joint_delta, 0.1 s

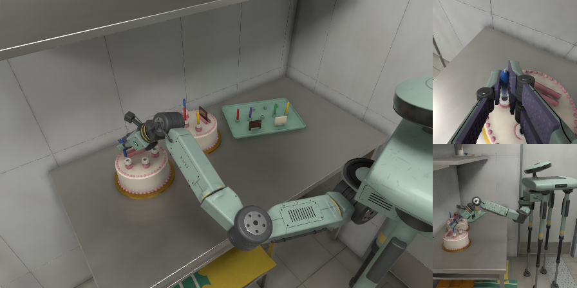R joints -67 97 69 81 113 66 -32, 912 309 194, 76 21 -62, 26 -96 -1, 8. Torso joints 593. Base. Camera 174 712 897, 48 -57 -67, -77 -64 0

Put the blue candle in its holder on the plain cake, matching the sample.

R496494502510503498494492 B500500500
